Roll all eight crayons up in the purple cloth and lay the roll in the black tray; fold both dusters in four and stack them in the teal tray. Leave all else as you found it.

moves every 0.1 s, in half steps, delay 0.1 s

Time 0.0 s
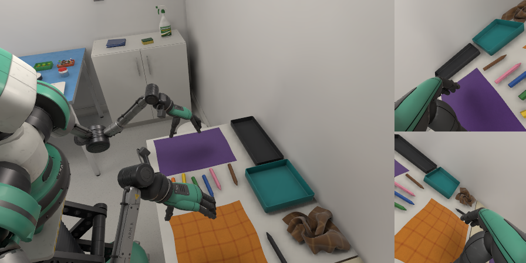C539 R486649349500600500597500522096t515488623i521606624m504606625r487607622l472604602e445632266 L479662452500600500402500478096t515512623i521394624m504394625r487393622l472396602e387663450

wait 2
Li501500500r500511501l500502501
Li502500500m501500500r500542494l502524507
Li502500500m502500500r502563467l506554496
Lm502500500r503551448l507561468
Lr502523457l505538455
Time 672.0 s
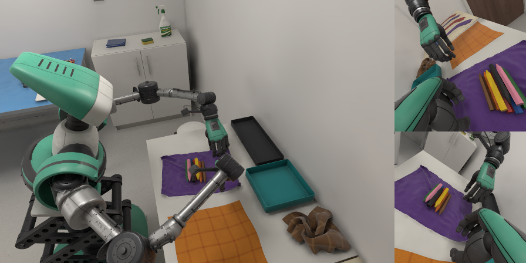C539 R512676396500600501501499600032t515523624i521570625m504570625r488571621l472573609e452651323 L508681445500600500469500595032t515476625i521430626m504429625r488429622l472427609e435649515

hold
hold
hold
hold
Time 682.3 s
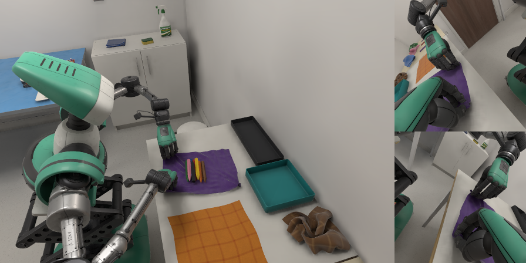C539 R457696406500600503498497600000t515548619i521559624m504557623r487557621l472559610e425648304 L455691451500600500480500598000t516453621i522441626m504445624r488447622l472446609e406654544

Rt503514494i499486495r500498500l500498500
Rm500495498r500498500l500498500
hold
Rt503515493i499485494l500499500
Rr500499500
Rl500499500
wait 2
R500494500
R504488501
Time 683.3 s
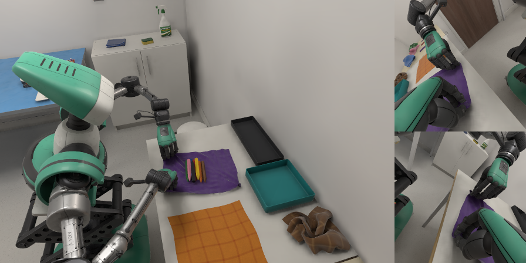C539 R457696406500600503498497600000t515549620i522559625m504556624r487553621l472555610e425648304 L455691451500600500480500598000t516453621i522441626m504445624r488447622l472446609e406654544

R506484501
R504484501
R502490500
R502496500
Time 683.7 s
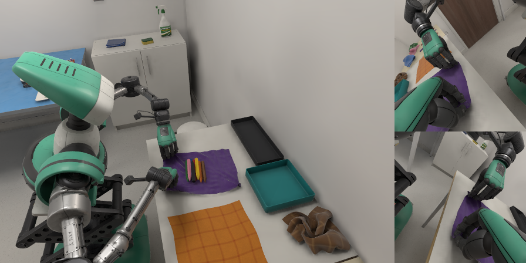C539 R458693406500600503498497600000t516549620i522559625m504556624r487553621l472555610e426648305 L455691451500600500480500598000t516453621i522441626m504445624r488447622l472446609e406654544

hold
hold
R504488499499500498500 L504490501501500496500
R509478498499500494500 L508482502501500494500
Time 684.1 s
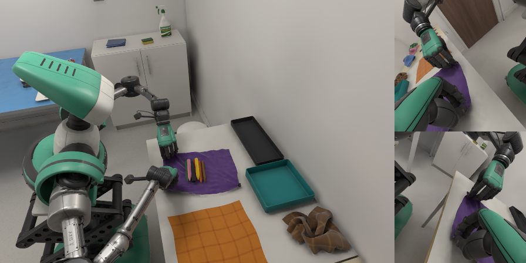C539 R458693406500600503498497600000t516549620i522559625m504556624r487553621l472555610e426648305 L455691451500600500480500598000t516453621i522441626m504445624r488447622l472446609e406654544

R509474498498500493500 L508480502499500494500
R509474498497500493500 L508482502500500492500
R513476499498500491500 L509480504502500492500
R515476499498500491500 L512478503502500492500
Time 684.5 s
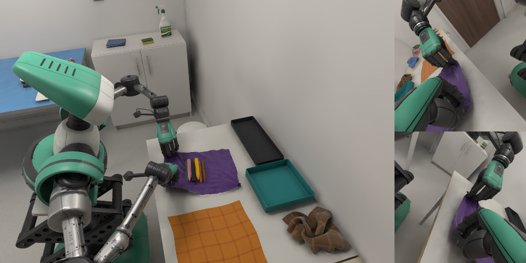C539 R460688406505600502498498600000t516549620i522559625m504556624r487553621l472555610e426647305 L457687451505600500480501598000t516453621i522441626m504445624r488447622l472446609e406653544

R516476500498500491500 L516480502500500492500
R518478500500500490500 L520480503500500490500
R520478503500500490500 L522478503500500490500
R522478503500500490500 L522478501500500490500
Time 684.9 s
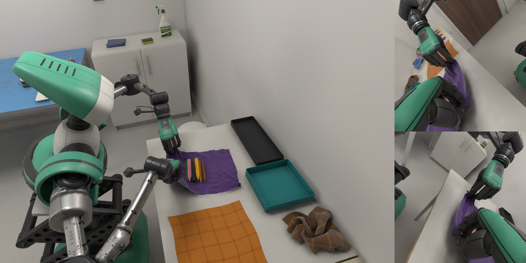C539 R464683405512599501498499600000t516549620i522559625m504556624r487553621l472555610e428647305 L460683452512599501481501598000t516453621i522441626m504445624r488447622l472446609e407652544

R524480502503500488500 L524480502501500488500
R526482502503500488500 L524484502501500488500
R526486502501500488500 L524486502503500488500
R526490502501500488500 L526490504503500488500
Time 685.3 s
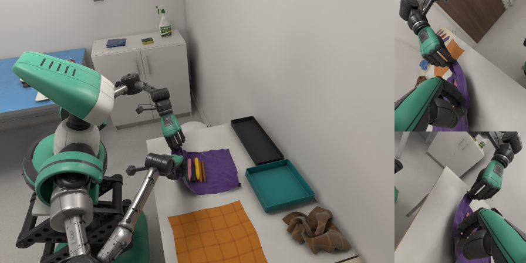C539 R470678406520598502498498600000t516549620i522559625m504556624r487553621l472555610e429647306 L466679453520598502481502598000t516453621i522441626m504445624r488447622l472446609e408651543

R526494502501500488500 L528492505501500488500
R528496503501500488500 L528494503501500488500
R528498505501500488500 L527496500501500488500
R526500502501500488500 L526500502501500488500e502496499
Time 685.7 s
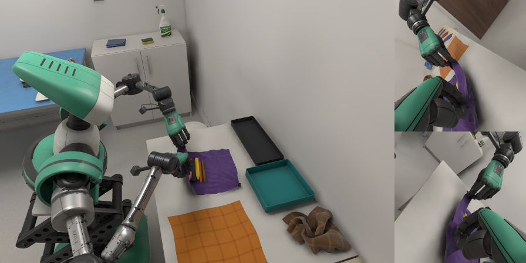C539 R476677407529596503497498600000t516549620i522559625m504556624r487553621l472555610e431648307 L472677453529596503481503598000t516453621i522441626m504445624r488447622l472446609e410651542

R526502502501500488500 L526504502501500486500
R524504502501500486500 L526504502501500486500
R524508504501500486500 L524508502501500488500
R524510502501500488500 L524510504501500488500
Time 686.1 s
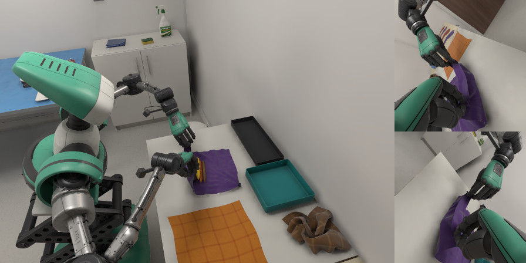C539 R483677407537593503497498600000t516549620i522559625m504556624r487553621l472555610e432649308 L479677454538593504481503598000t516453621i522441626m504445624r488447622l472446609e410651542

R524512502503500488500 L524512504501500488500
R522512503503500488500 L522512503501500488500
R520514503501500488500 L520514501501500488500
R518516502500500490500 L518516500500500490500
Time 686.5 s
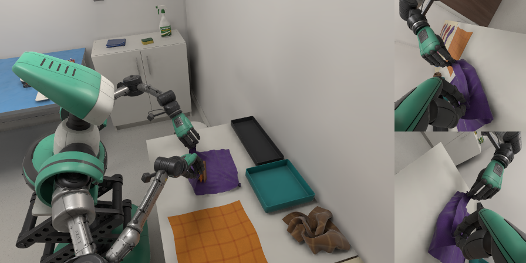C539 R488680408546589505497496600000t516549620i522559625m504556624r487553621l472555610e432650308 L484680454546589505482504598000t516453621i522441626m504445624r488447622l472446609e410653541

R518518502500500490500 L516518502500500490500
R516518500500500490500 L516518502500500490500
R514516501502500490500 L516516502500500490500
R514516501502500490500 L514516501500500492500
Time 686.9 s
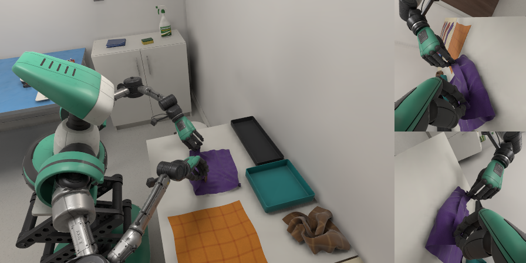C539 R492683408552586505497497600000t516549620i522559625m504556624r487553621l472555610e432651308 L488683455552585505482505598000t516453621i522441626m504445624r488447622l472446609e410655541

R514514501 L512514501501500494500
R512512501501500496500 L512512501501500494500
R510510500501500496500 L512510501
R508510500m501495498 L508510502499500498500
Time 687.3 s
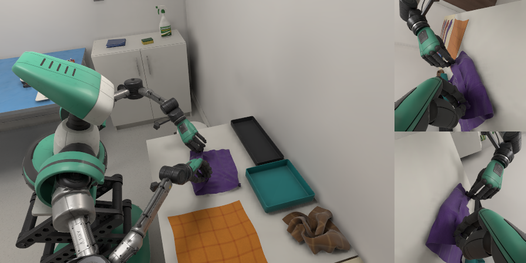C539 R496687408556583506496496600000t516549620i522559625m504556624r487553621l472555610e432652308 L492687455557582506483505598000t516453621i522441626m504445624r488447622l472446609e410657541

R508508502499500496500 L508508500499500496500
R508508502 L508508500
R506506499m500495498
L502502500
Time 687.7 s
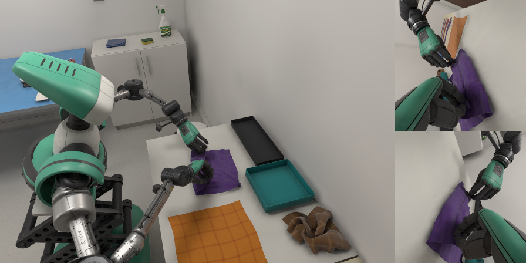C539 R498689409558581505496496600000t516549620i522559625m504556624r487553621l472555610e433653309 L494689455558581505483506598000t516453621i522441626m504445624r488447622l472446609e410658541

hold
hold
hold
hold
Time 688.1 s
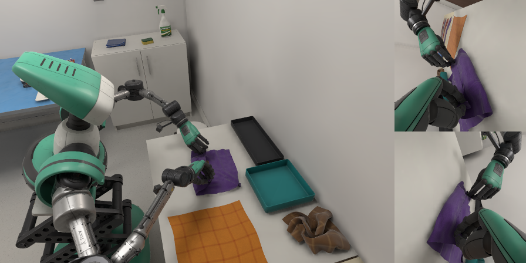C539 R498689409558581505496496600000t516549620i522559625m504556624r487553621l472555610e433653309 L494689455558581505483506598000t516453621i522441626m504445624r488447622l472446609e410658540

R502498500502500492500 L502498500502500492500
R504496501502500484500 L504496501502500484500
R504498499502502482500 L504496501502500482500e488500507
R504498501502500482500 L504496501502500482500
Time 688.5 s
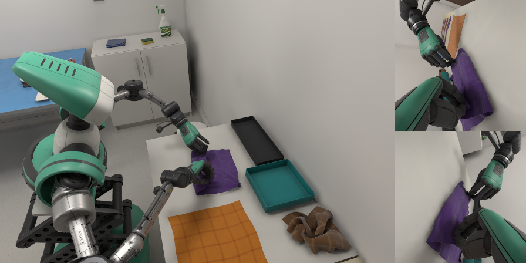C539 R499689409563578506496496600000t516549620i522559625m504556624r487553621l472555610e432653308 L495689455563577506483506598000t516453621i522441626m504445624r488447622l472446609e409659541

R504496501502500482500 L504498501500500482500
R504496499503500480500 L504498499500500482500
R506496499501500480500 L506496499503500480500
R504498501500500484500 L504496501502500482500
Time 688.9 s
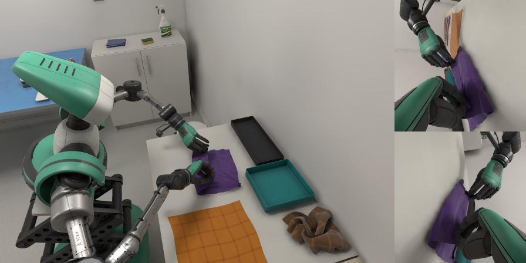C539 R500688409573568507496494600000t516549620i522559625m504556624r487553621l472555610e430652307 L496688455573568506484508598000t516453621i522441626m504445624r488447622l472446609e407660542

R502498500500500490500 L502498500500500490500
hold
hold
R500500500
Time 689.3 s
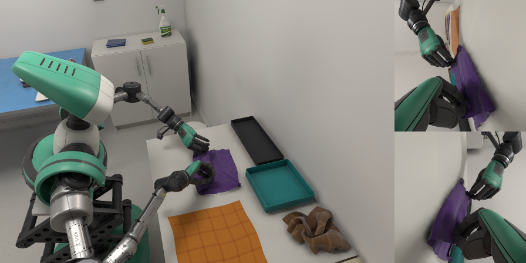C539 R501687409578562507495495600000t516549620i522559625m504556624r487553621l472555610e429652306 L497687455578562507485508598000t516453621i522441626m504445624r488447622l472446609e406662542

hold
hold
R502500500t501506497i498490496m500499499r500503500l500503500 L502500500t501491496i498512496m500500499r500497500l500497501
R504500501t500491502i498500499m500505501r500509500l500508500 Lt499507501i499501498m500494501r500491500l500491501
R504502501t500480504i499507500m500510501r501509500l500512500 L504502501t499518503i499494499m500489501r500489500l500488500
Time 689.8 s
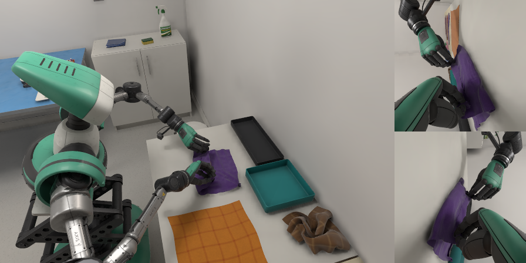C539 R501688409578562507495495600000t515548620i522559625m504556624r487555621l472557610e429652306 L498688456578562507485508598000t516453621i521441626m504444624r488446622l472444609e406662542

R504502501t500484505i500502501m500504502r500505500l500505500 L506502501t499514504i500499500m500497502r500495500l501495500
R508502500t500485503i500507501m500506501r500507500l500506500 L508502500t499514503i500494501m500495501r500494500l501494500
R513500499t500490501i500507500m500506500r500508500l500507500 L512502501t500510500i500493500m500494500r500493500l500493500
R515500499t500493500i500506500 L514502503t500507500r500493500
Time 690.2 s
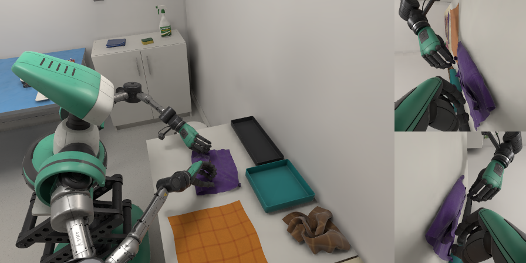C539 R503688409578562507495495600020t515529625i521564625m504564626r487565621l472566610e430653307 L499688456578562507485508598019t515470625i521437626m504436625r488436622l473434610e407662542

R515502499 L514500503m500496500
R515502499t500499500i500501500 L514500501
R516500500501500502500t500499500i500501500m500501500r500501500l500501500 L516500502t500501500i500499500m500499500r500498500l500498500
R520492501500500510500m500501500r500501500e519494509 L520494503500500510500m500499500
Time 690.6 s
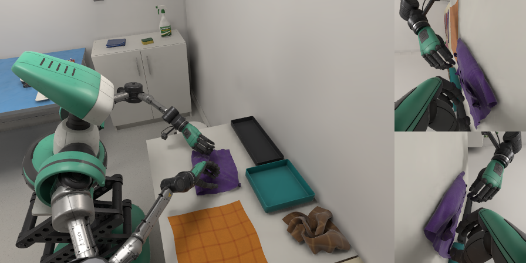C539 R506688409578562507495495600030t515524625i521569625m504569625r488570621l472572610e431654308 L503689456578562507485508598030t515476625i521431625m504431625r488430622l472429609e408662541

R524484502497500520500i500501500e527494515 L522484503499500520500r500499500
R526480502498500526500 L524480504498500526500
R524480502498500526500 L524480504498500526500
R524480502498500526500 L522482503498500526500
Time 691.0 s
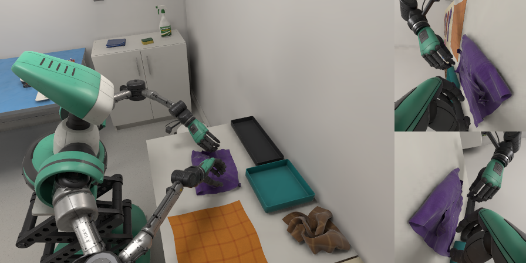C539 R511686409568573506496495600032t515524625i521570625m504570625r488571621l472572610e436654311 L507686457568573507483507598031t515476624i521430625m504430625r488429622l472427609e413657538

R526478502498500526500 L526480502498500526500
R528484503498500526500 L532486504497498530500
R533492502498500524500 L538492503496496534500
R534496502496500524500 L543494502496496534500e548482452
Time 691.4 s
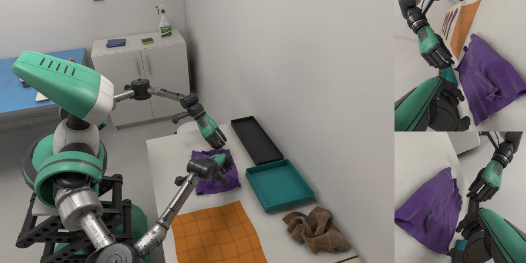C539 R517683409552585505497496600032t515524625i521570625m504570625r488571621l472572610e444655317 L513683458550586505481505598031t515476624i521430625m504430625r488429622l472427609e421653533

R534494502496500526500 L543496502496498534500e550482446
R532494504498500526500 L542496504496498534500e550484438
R530494503499500522500 L540496503495496532500e545484433
R518496500499502514500 L524496502497498520500
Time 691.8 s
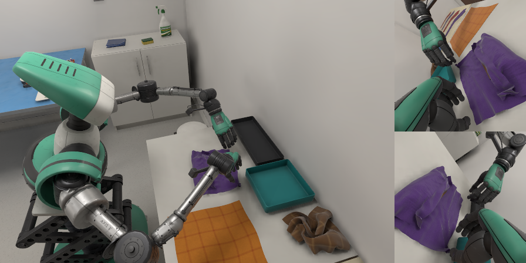C539 R523682410536593504497497600032t515524625i521570625m504570625r488571621l472572610e453656326 L520683458529596503479503598031t515476624i521430625m504430625r488429622l472427609e432650520

hold
R498500500
hold
hold
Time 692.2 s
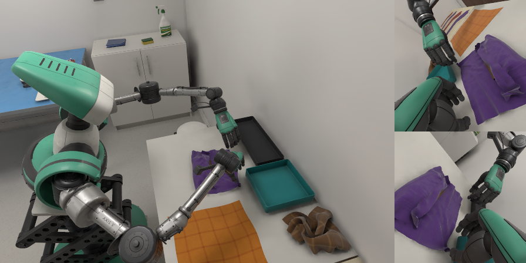C539 R525682410530595503498497600032t515524625i521570625m504570625r488571621l472572610e455655329 L523682458520598502478503598031t515476624i521430625m504430625r488429622l472427609e436648514

hold
R484502498499500496500t500505500i500495500m500495500r500495500l500495500 L482502500501502494500t500496500i500504500m500505500r500505500l500505500
R466504498499500494500t500508498i500496499m500498499 L461504499502504490500
R458504496501500494500t500503500i500498500m500499500r500499500l500498500 L453504497503504488500t500499500i500501500m500501500
R460504497501498494500t500503499i500498500m500499500r500499500l500499500 L455504498503504488500t501492498i500502499m500501499
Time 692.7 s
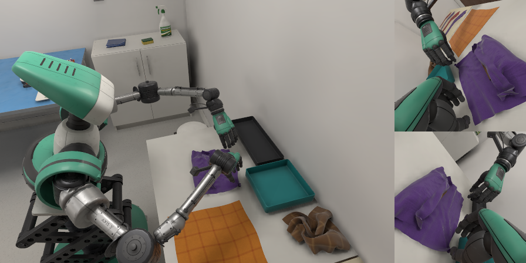C539 R523683410532595503498498600027t515526625i521568625m504568625r488568622l472570610e453655326 L521683458523597503479502598027t515474624i521432625m504432625r488432622l472430609e433650519

R462506497501498494500t501511498i500494499m500496500 L455508498503506488500t500499500i500501500m500501500
R462506497501500494500t500501500i500499500m500500501 L455508498501506488500t500494499i500503500m500502500
R460506497499500494500t501508498i500496499m500498499 L455506498501506488500t501489497i500506499m500503499
R460506497499500494500t499493502i500503501m500500501 L455506498503506488500t500502500i500500501m500500501e470498532
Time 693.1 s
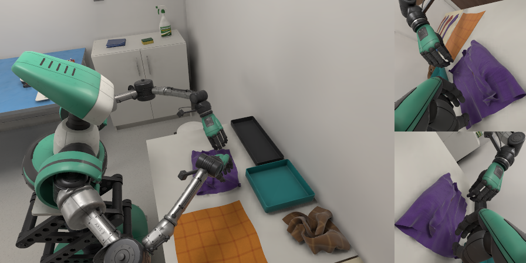C539 R513684409537593504497497600014t516535623i521563625m504565625r488566621l472568610e447655320 L510685458533594504483502599020t515470624i521435625m504435625r488434622l472432609e426652528

R464506496501500494500m500499500 L460508497502506490500i500498501m500499501
R470508497501500494500 L466510498502504490500t499508502
R476512498t500497500 L472514497501502494500
R482514500 L480516499
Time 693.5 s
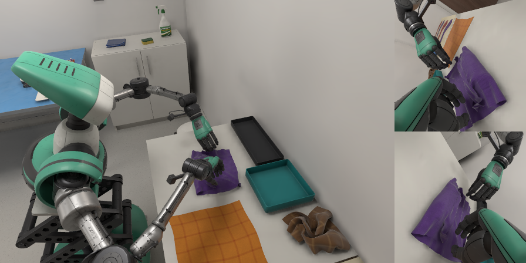C539 R506686408542591504497497600021t515529625i521565626m504565625r488566621l472568610e442654315 L502686457542591504487502599021t515471624i521435626m504435626r488434622l472432609e419652534

R488518499 L486518499
R492520498 L490520500
R494520499 L492520498
R494518499 L492518498
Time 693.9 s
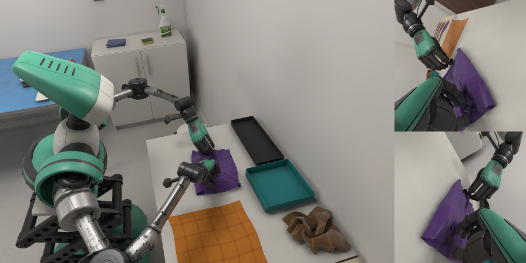C539 R503689408542591504497497600022t515528624i521566626m504565625r488566621l472568610e440654313 L498690457542591504488502599022t515472624i521435626m504435626r488434622l472432609e417654536

R494510499 L494512499
hold
hold
hold
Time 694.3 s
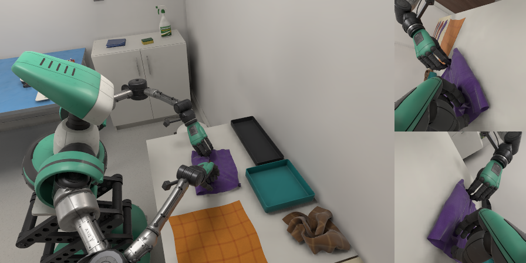C539 R502692408542591504497497600022t515528624i521566626m504565625r488566621l472568610e439655313 L497693457542591504488501599022t515472624i521435626m504435626r488434622l472432609e416655537

hold
Rt500502500i500498500r500495500l500495500 Lt500498500i500502500m500501500r500505500l500505500
Rt501510498i500494499m500498500r500494500l500494500 Lt501492498i500505499m500503499r500507500l500507500
Rt500502500i500498500m500499500r500497500l501497500 Lt500497499i500502499m500501499r500504500l501504500
Rt501509497i500495498m500497499r500496500l501497499 Lt501492498i500504499m500503499r500504500l501504500
Rt500498501i500499500m500498500r500501500l500500499 Lt500503501i500499500m500500501r500499500l500499500
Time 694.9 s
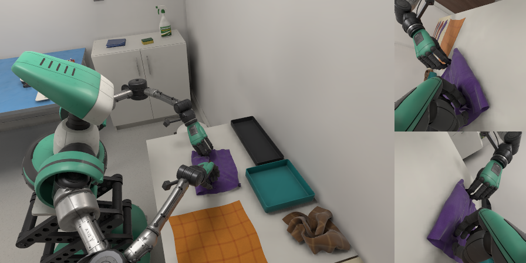C539 R502692408542591504497497600015t515533623i521562625m504564625r488561622l473563610e439655313 L497693457542591504488501599014t515467623i521438625m504437625r488440622l472438609e416655536

Rt500502500i500498500m500499500r500497500l500497500 Lt500496500i500503500m500501500r500502500l500502500
Rt501510497i499494499m500497499 Lt501487496i500508498m500504499r500502500l500502500
Rt500499501i500501501m500499501r500501500l500501500 Lt499502501i500500501m500502500r500499500l500499500
Rt500501500i500499500m500499500r500498500l500498500 Lt500499500i500501500m500502500r500502500l500502500
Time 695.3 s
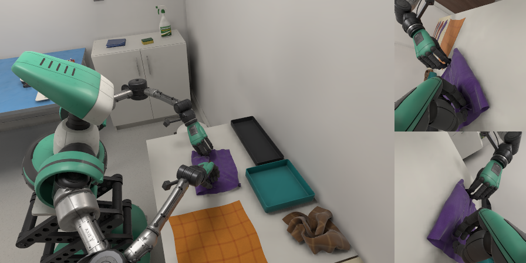C539 R502692408542591504497497600004t516540622i521557624m504561624r488558622l473560609e439655313 L497693457542591504488501599002t516459621i521444624m504439624r488442622l472440609e416655536

Rt500504499i500498499m500498499r500497500l500497500 Lt500498500i500501500m500502500r500503500l500503500
Rt501515495i500491497m500495498r500495500l500496500 Lt501487495i500507497m500504498
Rt502522491i499488496m500493498 Lt502479491i499511495m500506497r500503500
Lt502482492i499510496m500506498l500501500
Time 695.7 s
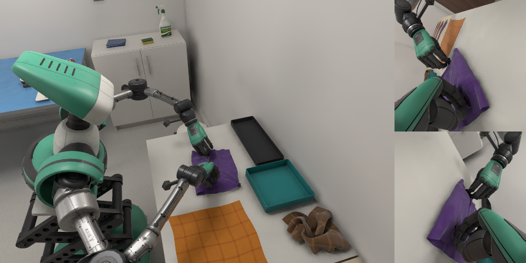C539 R502692408542591504497497600000t516542622i521556624m504559624r488556622l473558609e439655313 L497693457542591504488501599000t516458622i521444624m504442624r488444622l472442609e416655536

Rt503517492i499488495m501496499r500499500l500498500 Li499511496l500501500
Ri500487495m501496499r500498500l500497500 Lt503483492
Rt504515493i500486495 Lt503482492i500513496m500502500r500501500l500502500
Rt504516493r500498500 Li500514495r500502500
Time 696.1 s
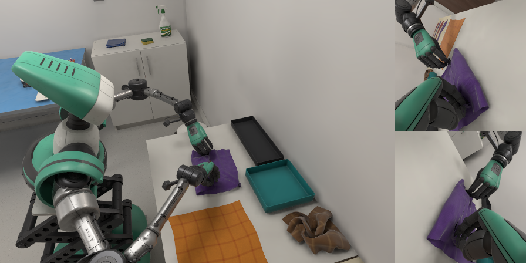C539 R502692408542591504497497600000t514547620i521556625m505554623r488553622l472555609e439655313 L497693457542591504488501599000t516455621i521443624m504447622r488445622l472443609e416655536

Rm500496498l500499500 Lt502482491m500502499l500502500
Rt503516492i498486494r500498500l500499500 Lt502482491i498516494m500502499r500502500l500502500
Rt503516492i498485494m500495498l500498500
hold
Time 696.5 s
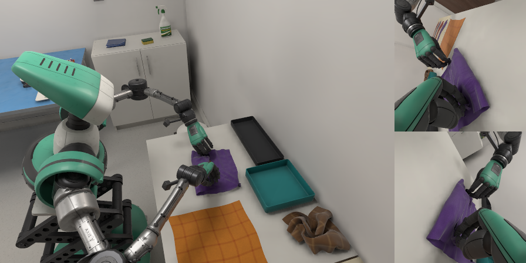C539 R502692408542591504497497600000t514548621i522556625m505554623r488551622l472554609e439655313 L497693457542591504488501599000t514453621i521442625m504448622r488448622l472446610e416655536

Lm501503499
Rt504517492
hold
Ri498485494 Lt504483492r500501500
Ri498484494m500495498r500499500 Ll500501500
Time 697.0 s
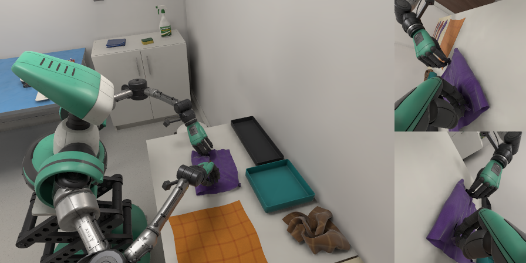C539 R502692408542591504497497600000t515548621i522556625m504553624r488551622l472552609e439655313 L497693457542591504488501599000t514453621i520442625m505448623r488448622l472446610e416655536

Rt504517491
Rt504518491l500499500 Li499517494
Rr500499500
hold
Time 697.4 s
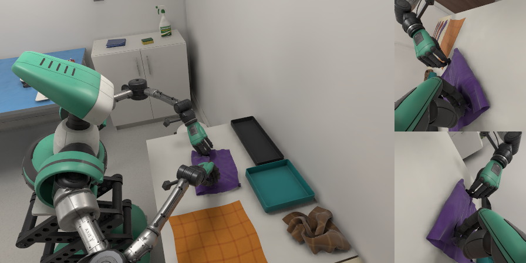C539 R502692408542591504497497600000t514548621i521556626m504553624r488550622l472552609e439655313 L497693457542591504488501599000t514452621i520442626m505448623r488449622l472447610e416655536

Ri499483493m500495498 Lt504482492i500517493m500504499r500501500l500501500
Lt504483492i500517493
Li500518493m500505498
Rt505519491 Lr500501500
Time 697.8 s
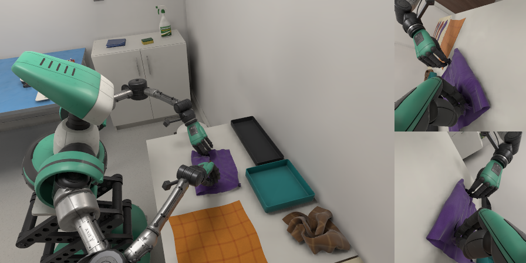C539 R502692408542591504497497600000t513547621i520556626m503552624r488549622l472551609e439655313 L497693456542591504488502599000t514449620i521442626m504447624r488450622l472448610e417655536

Rl500499500 Lm500506497
Ll500501500
hold
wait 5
R502490500501500494500 L502490500501500494500
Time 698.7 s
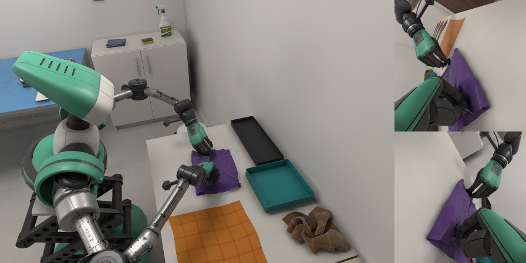C539 R502692408542591504497497600000t513548621i519556626m503552624r488549622l472551609e439655313 L497693457542591504488501599000t514448620i522448625m503447624r488451622l472449609e416655536

R506482501501500488500 L504480501501500486500
R506478499502500484500 L506476501500498484500
R504480499502500484500 L506478501499498485500
R506482499502500484500 L506480501501498486500
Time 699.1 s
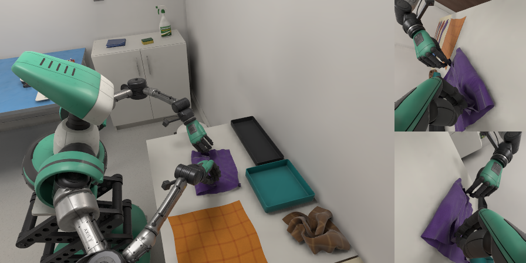C539 R503689408547588504497497600000t513548621i519556626m503552624r488549622l472551609e438654312 L498690457548588504488502599000t514448620i522448625m503447624r488451622l472449609e415655537

R508486502502500484500 L508482502502498484500
R510490502502500484500 L508488500500500482500r500498500l501498500
R510496500502500482500 L510494500500500482500e490498508
R510500500503500480500 L512498503501498480500t504489495i498511495m501505498
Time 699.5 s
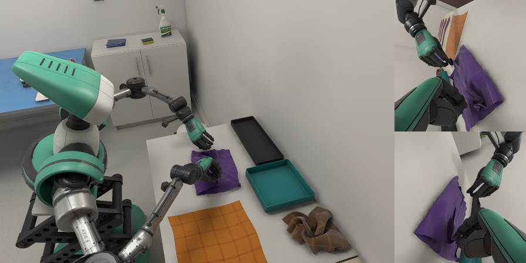C539 R505685408559581506496496600000t513548621i519556626m503552624r488549622l472551609e436653311 L500686457559580506487503599000t514448620i522448625m503447624r488450622l472449609e414654539

R512502501501500480500 L512500501501498480500t502497498i499506498m501503499
R512504501501500480500 L510504500501500480500t501506501i500501500m501501500
R510506500502500482500 L510504500500500482500t501509502i500499500m500500501
R510508500501500488500 L512508501501500488500t500508502
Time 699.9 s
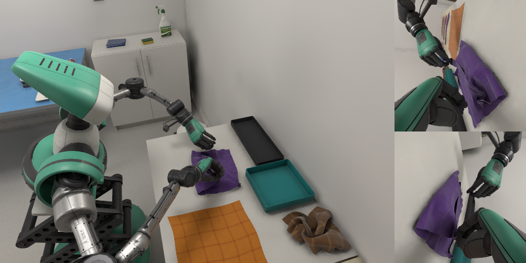C539 R508686409570571506496495600000t513548621i519556626m503553624r488549622l472550609e435654310 L504686457571571507486504599000t514450620i522447625m504447624r488449622l473447609e412656540

R512510501 L512508503i500500501
R512512501 L512512503i500500501
R508512502e506498501 L510512500t500508502m500502500
R504506501 L506508499t500504502i500503500
